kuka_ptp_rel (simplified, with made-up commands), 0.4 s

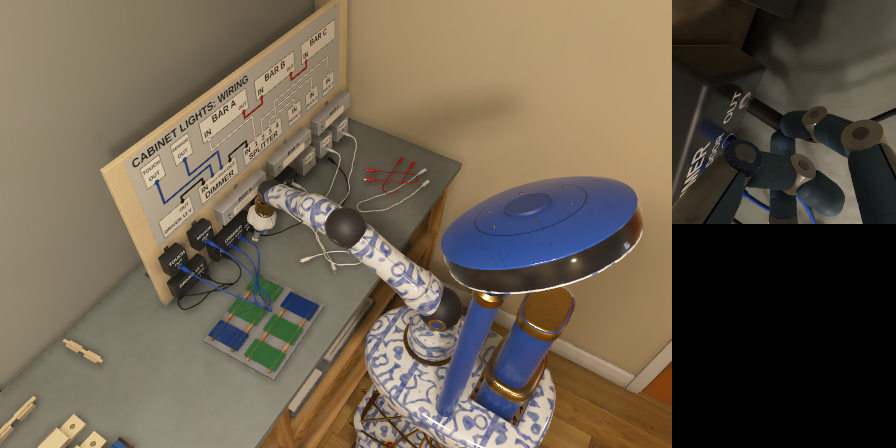R joints -18 45 -31 77 30 45 163, 701 -2 48, 35 -1 -94, -94 3 -35, 12, tips 0 28 100, 8 2 143, -6 3 142. Torso joints 477. Base. Camera -142 755 1360, 38 -54 -76, -82 -57 0

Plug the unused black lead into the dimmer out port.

PTP_REL {A1 0.98, A2 2.04, A3 0.04, A4 -4.29, A5 0.07, A6 2.25, A7 0.89}
GRIP(14.8)
